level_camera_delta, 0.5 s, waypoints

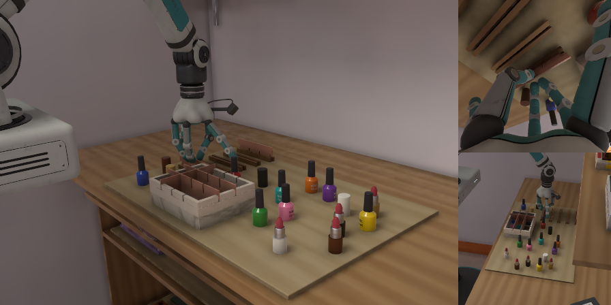R -104 352 1113, -4 100 -3, -78 -5 -62, 12, tips 0 -14 147, 112 -37 129, 8 11 147, -8 11 148, -113 -36 129. Base. Camera 1270, -1 30 95, 100 5 0

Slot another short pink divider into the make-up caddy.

R500507500500500500488t500507499i500500500m494491502r506492502l500500500 B500500500
